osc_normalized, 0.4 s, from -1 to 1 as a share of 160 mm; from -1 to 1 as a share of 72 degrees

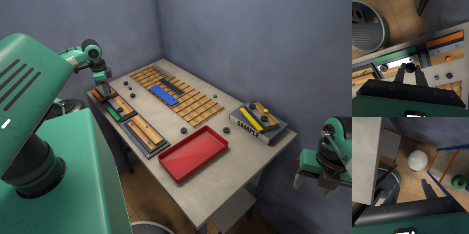R 604 -151 120, 0 -1 -100, 70 -71 1, 61. L 182 607 103, 0 0 -100, 22 98 0, 27. Base. Camera 216 -269 652, 23 69 -68, 92 -39 -9

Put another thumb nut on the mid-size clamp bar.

[0.000, 0.000, 0.000, 0.000, 0.000, 0.000, -0.10, -0.005, 0.003, -0.095, 0.000, 0.000, 0.000, 0.70, 0.000, 0.000, 0.000]
